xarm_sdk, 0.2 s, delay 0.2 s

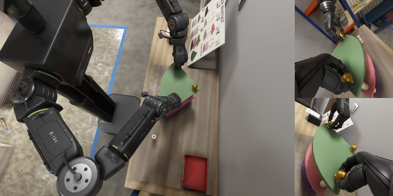R 505 -92 263, -1 -2 -100, 69 73 -2, 19, tips 12 24 105, 20 56 106, 5 55 105, -8 34 51, -17 34 47. L 508 119 264, 0 2 -100, -31 95 2, 20, tips 13 -22 105, 21 -54 106, 5 -54 105, -8 -34 51, -17 -33 46. Base. Camera 491 -308 941, -14 32 -94, 98 17 -8
right.set_servo_cartesian([504.9, -91.6, 263.2, -178.6, 0.3, 136.6])
right.set_gripper_position(203)
right.move_thumb(12.0, 23.6, 104.5)
right.move_index(19.9, 55.8, 105.7)
right.move_middle(5.2, 55.1, 105.1)
right.move_ring(-8.1, 33.5, 51.3)
right.move_little(-17.4, 33.6, 46.5)
left.set_servo_cartesian([507.8, 118.8, 264.0, 178.7, 0.3, -162.1])
left.set_gripper_position(207)
left.move_thumb(13.1, -22.0, 104.7)
left.move_index(20.6, -54.0, 105.6)
left.move_middle(4.9, -54.4, 104.9)
left.move_ring(-7.9, -33.6, 51.3)
left.move_little(-17.0, -32.7, 46.5)
base.move(0.0, 0.0, 0.0)

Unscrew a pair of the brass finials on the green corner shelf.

right.set_servo_cartesian([508.7, -87.9, 263.9, -179.8, 0.3, 186.8])
right.set_gripper_position(51)
right.move_thumb(13.3, 35.3, 101.6)
right.move_index(18.9, 48.9, 104.2)
right.move_middle(5.2, 48.8, 103.2)
right.move_ring(-8.1, 33.5, 49.3)
right.move_little(-17.4, 33.6, 44.5)
left.set_servo_cartesian([510.1, 117.3, 263.8, 179.6, -0.1, -112.0])
left.set_gripper_position(51)
left.move_thumb(14.3, -35.5, 101.5)
left.move_index(19.3, -46.9, 103.9)
left.move_middle(5.4, -49.9, 103.2)
left.move_ring(-7.9, -33.6, 49.3)
left.move_little(-17.4, -33.7, 43.2)
